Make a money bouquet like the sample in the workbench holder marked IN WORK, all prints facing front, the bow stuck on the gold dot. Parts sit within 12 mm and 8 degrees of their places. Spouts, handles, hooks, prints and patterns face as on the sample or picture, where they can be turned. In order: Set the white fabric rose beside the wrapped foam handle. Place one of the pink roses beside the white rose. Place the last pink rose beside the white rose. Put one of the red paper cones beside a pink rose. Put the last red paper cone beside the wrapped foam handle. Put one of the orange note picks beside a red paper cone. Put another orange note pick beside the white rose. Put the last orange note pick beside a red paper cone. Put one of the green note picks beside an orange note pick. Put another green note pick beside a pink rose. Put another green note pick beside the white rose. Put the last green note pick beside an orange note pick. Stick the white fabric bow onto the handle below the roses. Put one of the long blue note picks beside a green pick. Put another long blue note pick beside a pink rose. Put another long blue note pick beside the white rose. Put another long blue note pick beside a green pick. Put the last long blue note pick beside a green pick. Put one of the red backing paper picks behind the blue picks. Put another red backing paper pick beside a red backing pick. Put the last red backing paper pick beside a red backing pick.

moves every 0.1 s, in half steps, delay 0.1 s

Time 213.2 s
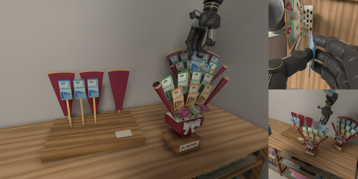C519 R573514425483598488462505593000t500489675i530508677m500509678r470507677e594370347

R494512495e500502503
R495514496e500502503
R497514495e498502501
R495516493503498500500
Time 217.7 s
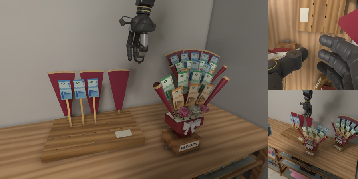C519 R501521424491600502467495594018t500478676i530520678m500519678r470519678e545371349

R400528501505502497500
R400530501506502498500
R400530501508502497500
R400530501508502497500e425542495
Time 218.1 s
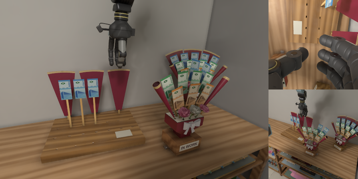C519 R479528424493600505469493595018t500478676i530520678m500519678r470519678e528379350

R401532499506502498500
R411532500503502498500
R427530501505502497500
R447526501
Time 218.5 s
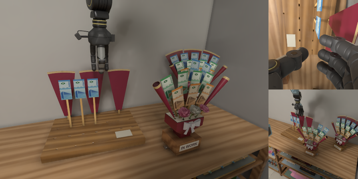C519 R458535424496600508470491595018t500478676i530520678m500519678r470519678e512389349

R466520500
R487510502
hold
hold
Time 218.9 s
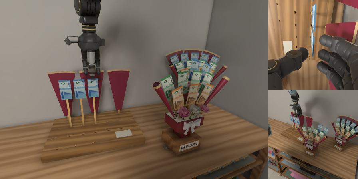C519 R450539424497599510470490595018t500478676i530520678m500519678r470519678e505395348

hold
R500514500
R498528501
R497538502
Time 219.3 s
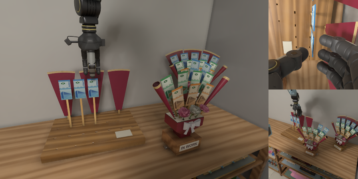C519 R450540424497599510470489595018t500478676i530520678m500519678r470519678e505395348

R498536504t500502500i500499500m500499500r500498500
R501532502t500506500i500495500m500496500r500495500
R501524502
R498514501t500506500i500495500m500496500r500495500
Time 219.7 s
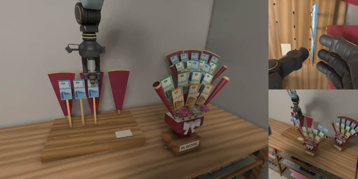C519 R449548425497599510470490595015t500480676i530518678m500518678r470518678e504401350

Rt500506500i500495500m500496500r500495500
Rt500506500i500495500m500496500r500495500
Rt500506500i500495500m500496500r500495500
Ri500495500m500496500r500495500
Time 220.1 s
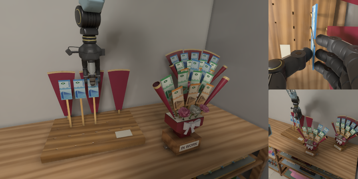C519 R449550425497599510470489595003t500487676i530512678m500513678r470512678e503403350

R500496500t500501500i500496500m500496500r500499500
R500476503t500504498i500499499m500499499r500498499
R501456504t500510495i500497498m500497498r500495497
R501446504t500516492i500495497m500494497r500492496
